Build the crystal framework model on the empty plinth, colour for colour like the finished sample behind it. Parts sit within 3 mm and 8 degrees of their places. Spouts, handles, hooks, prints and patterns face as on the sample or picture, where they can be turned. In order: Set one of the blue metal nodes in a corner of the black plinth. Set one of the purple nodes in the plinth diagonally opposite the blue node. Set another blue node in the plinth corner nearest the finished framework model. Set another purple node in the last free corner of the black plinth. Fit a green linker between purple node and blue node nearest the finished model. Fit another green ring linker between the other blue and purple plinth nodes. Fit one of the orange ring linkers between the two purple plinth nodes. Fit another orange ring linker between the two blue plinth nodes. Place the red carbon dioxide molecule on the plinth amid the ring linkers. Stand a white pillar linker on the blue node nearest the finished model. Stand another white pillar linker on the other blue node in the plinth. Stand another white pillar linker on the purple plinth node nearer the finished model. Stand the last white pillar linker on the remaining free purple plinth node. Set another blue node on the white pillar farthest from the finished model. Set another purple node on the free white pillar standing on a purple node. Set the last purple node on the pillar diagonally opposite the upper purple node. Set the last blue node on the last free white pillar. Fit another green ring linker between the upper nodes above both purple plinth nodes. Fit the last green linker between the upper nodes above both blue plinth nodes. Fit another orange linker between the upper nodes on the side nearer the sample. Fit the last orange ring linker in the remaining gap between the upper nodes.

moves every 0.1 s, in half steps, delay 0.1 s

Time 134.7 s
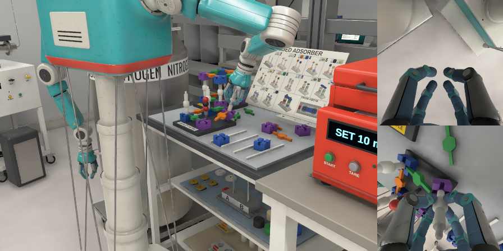C519 R538594588469593519529528409017t500485622i516500621m500515621r485500622e563520511 L378689629500600500577500436020t500517623i517500623m500483623r483500623e355567628

R494492500492512493500
R492492499488516491500
R491494501487518491500
R491494501487518491500
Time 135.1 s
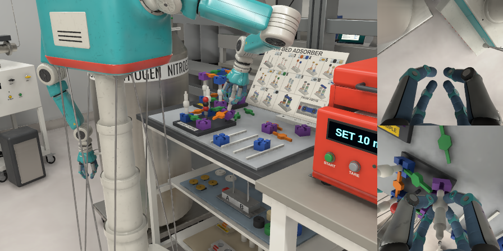C519 R537593588475596515522521405017t500485622i516500621m500515621r485500622e563520512 L378689629500600500577500436020t500517623i517500623m500483623r483500623e355567628

R492494499488518491500
R491494501488518491500
R491494501488516491500
R491494501489516489500
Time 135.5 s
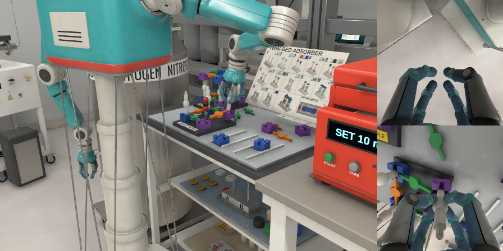C519 R536593588484598509510510401017t500485622i516500621m500515621r485500622e563520516 L378689629500600500577500436020t500517623i517500623m500483623r483500623e355567628

R491494501487518489500
R492494503487518491500
R492494503488516491500
R495496502492510493500
